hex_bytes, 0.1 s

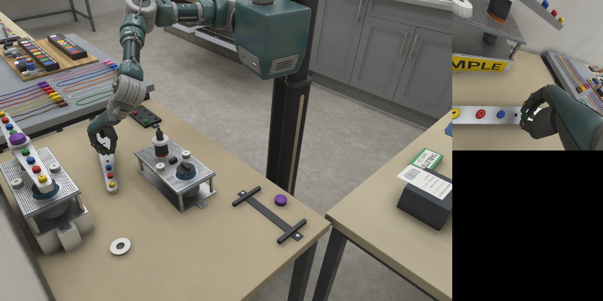R -363 605 808, 2 100 2, -99 2 11, 8, tips 15 35 124, 24 57 125, 6 59 125, -10 43 55, -22 42 51. Base. Camera 1458, -1 60 80, 100 1 0

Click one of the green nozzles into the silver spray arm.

813803815800800800FFF800800800800800800800800800800800800800800800800800800
